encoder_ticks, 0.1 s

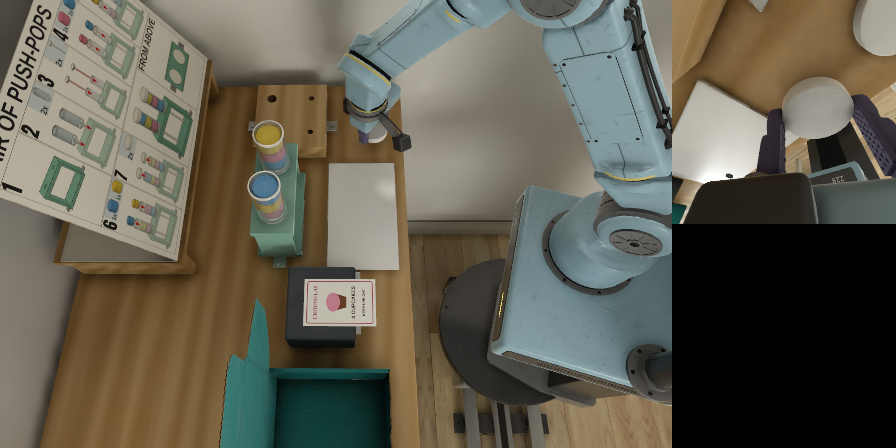R joints 10 33 -2 115 -8 37 -2, 507 -93 45, 0 0 -100, -36 -93 0, 53. Torso joints 522. Base. Camera 393 413 813, 14 -37 -92, -96 -30 -2
2161,2425,2024,3359,1960,2466,2030,53,522,0,0,2048

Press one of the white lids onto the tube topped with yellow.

2131,2381,2018,3321,1932,2564,2030,42,522,0,0,2048
